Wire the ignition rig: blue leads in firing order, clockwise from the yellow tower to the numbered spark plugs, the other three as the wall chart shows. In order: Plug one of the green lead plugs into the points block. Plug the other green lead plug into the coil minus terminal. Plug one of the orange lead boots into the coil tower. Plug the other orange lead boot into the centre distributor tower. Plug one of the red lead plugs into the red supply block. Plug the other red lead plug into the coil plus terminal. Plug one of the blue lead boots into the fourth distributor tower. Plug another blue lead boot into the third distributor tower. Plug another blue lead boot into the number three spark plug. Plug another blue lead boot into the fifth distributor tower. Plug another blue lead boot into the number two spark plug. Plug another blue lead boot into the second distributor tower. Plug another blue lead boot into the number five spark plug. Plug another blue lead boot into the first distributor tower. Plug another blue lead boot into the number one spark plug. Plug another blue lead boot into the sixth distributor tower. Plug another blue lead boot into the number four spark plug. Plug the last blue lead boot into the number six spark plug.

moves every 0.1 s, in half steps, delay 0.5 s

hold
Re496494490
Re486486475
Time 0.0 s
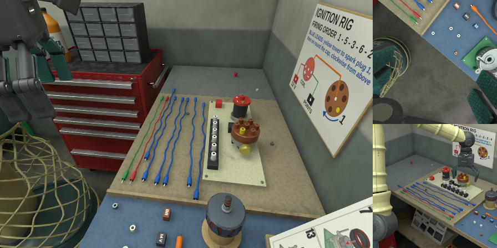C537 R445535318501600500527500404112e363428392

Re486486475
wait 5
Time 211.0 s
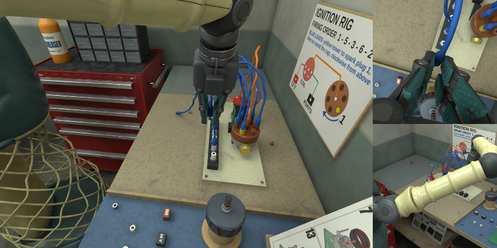C537 R515562347502597525599501489013e412488269

R572542552531504494500
R562546556525502494500
R537544545517502497500e534546520
R513538530508502497500e517532506
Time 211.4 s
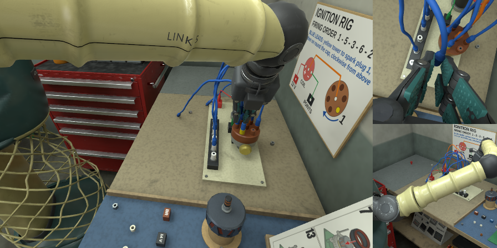C537 R536567355505587549599501488013e424496275

R499522513
hold
hold
hold
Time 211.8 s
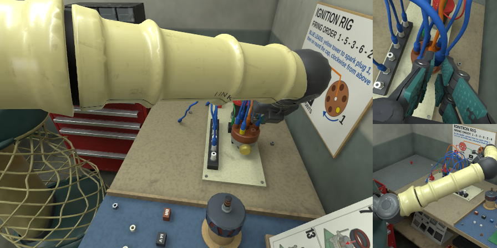C537 R551577365508575565599501487013e436506283

hold
hold
hold
hold
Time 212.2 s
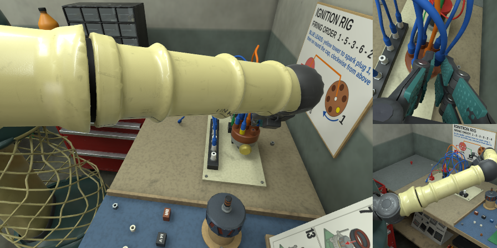C537 R552580367509574567599500486013e438511283

hold
R499518501
R499540501499500501500
R500546503
R500540503
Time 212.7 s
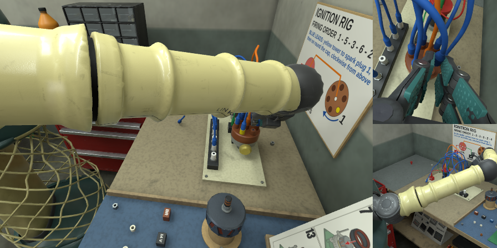C537 R552581367509574567599500486013e438510283

R499530501
R497522500499500499500
R499518501
R499520504
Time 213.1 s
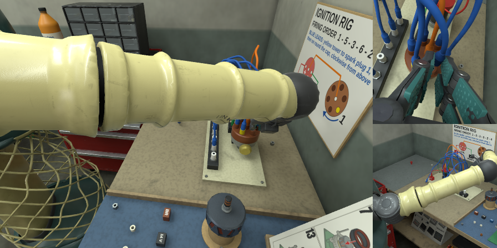C537 R552586367509574567599501486013e439512284

R499526504
R499530504
hold
R499520504
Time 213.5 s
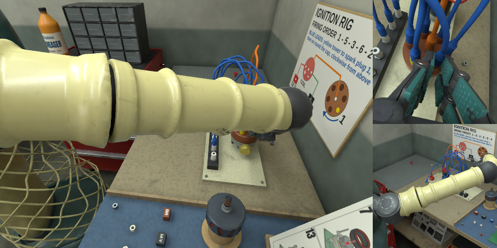C537 R552592367509574566599500486013e440514285

hold
hold
R500508503
R499498501
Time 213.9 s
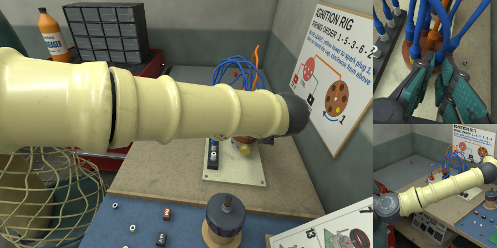C537 R552594367510573567599499486013e441516284

R499496501
R499496501
hold
hold
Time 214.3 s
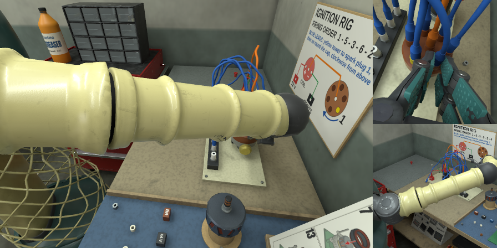C537 R552594367510573567599499486013e441516284

hold
R499496501500500500510
R499496501500500500506
hold
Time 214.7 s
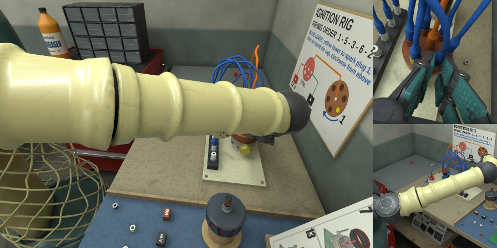C537 R552594367509574566599500486013e441515285

hold
R499492493
R496480479
R489466463497508500500
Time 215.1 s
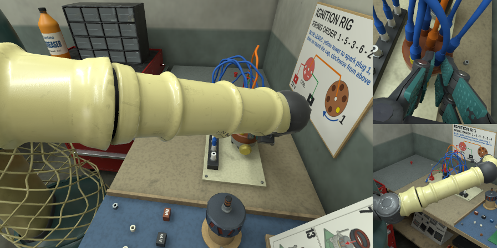C537 R552594367509574566599500486017e441515285

R480458455492520503500
R472456458487528504500
R465462468484530504500
R458468475484532504500e449450469
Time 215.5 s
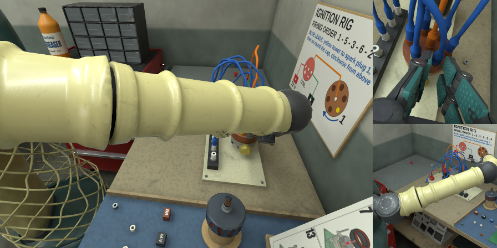C537 R552593366509574566599500486019e440515284

R455470480483534506500e450442479
R452472483483534509500e459436493
R450474485484534510500
R450476487484534510500
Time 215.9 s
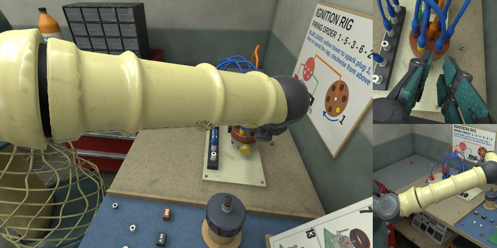C537 R547585357517579559596501471019e432508277

R449478489483534511500
R448478493484534513500
R448480499486534514500
R449482503487534513504
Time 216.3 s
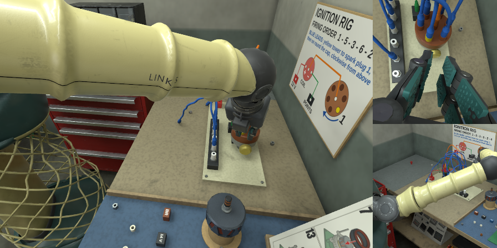C537 R538579352527585545585500448019e422497272

R452486509489536514500e486418562
R453490516490536516507
R456492521490534516500
R456494527492534514500
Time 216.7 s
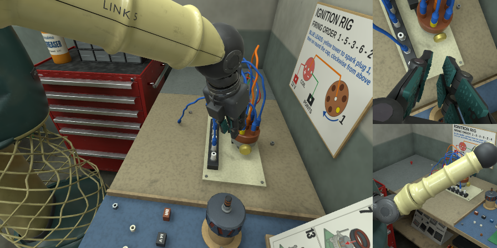C537 R527574350529591529569500428019e414479277

R456496535494536514503
R458500542494536514506e504452578
R460502548496534513500
R463506557497534514503
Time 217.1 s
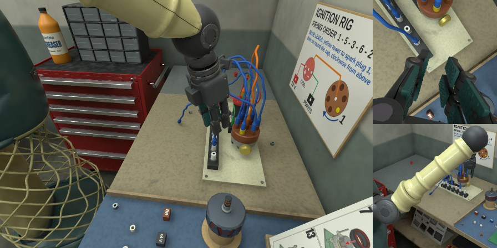C537 R517572352525596514548500412026e410461289

R465510564499536513500
R465512569499536513503e517478582
R468510569499536513500e517484574
R470512567501536513503
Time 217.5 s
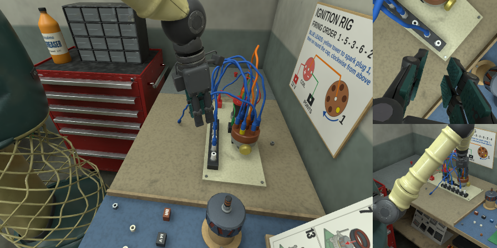C537 R507571360518598505523500403032e410448306

R473514564503536511500
R477516562504534513503
R479516561504534513500
R482516555504536513500
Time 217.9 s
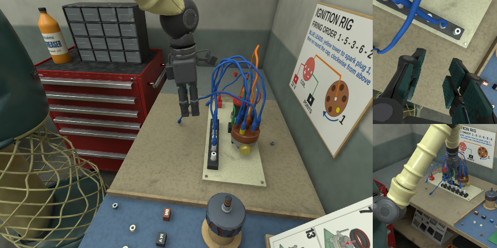C537 R500574374509600499496500400038e413441325

R483516554506536511500e521510530
R485516552507534513505e521514518
R487518550509536511500
R490518547509536511500
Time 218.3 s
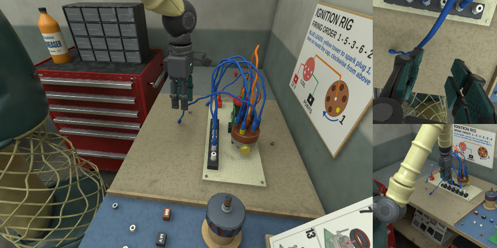C537 R494577387500600500470500405045e417440339

R492518545511534511500
R494518542511534511500
R496520538513536510500
R497522540511536508500
